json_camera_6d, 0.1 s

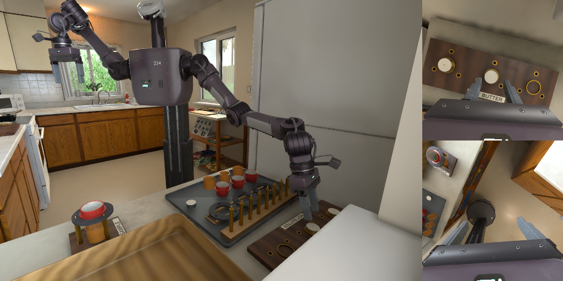R -578 -246 840, 1 96 26, -96 -7 27, 110. L 300 212 617, 22 97 5, -70 19 -69, 49. Base. Camera 452, -1 -97 -26
{"right": {"position": [-0.578, -0.246, 0.840], "rotation": [-0.274, 0.255, -0.927, -0.962, -0.065, 0.266], "gripper": 0.110}, "left": {"position": [0.300, 0.212, 0.617], "rotation": [0.682, -0.114, -0.722, -0.698, 0.192, -0.690], "gripper": 0.049}, "base": [0.000, 0.000, 0.000]}

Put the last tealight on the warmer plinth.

{"right": {"position": [-0.578, -0.246, 0.840], "rotation": [-0.274, 0.254, -0.928, -0.962, -0.064, 0.266], "gripper": 0.110}, "left": {"position": [0.282, 0.187, 0.617], "rotation": [0.652, -0.108, -0.750, -0.729, 0.180, -0.660], "gripper": 0.049}, "base": [0.000, 0.000, 0.000]}
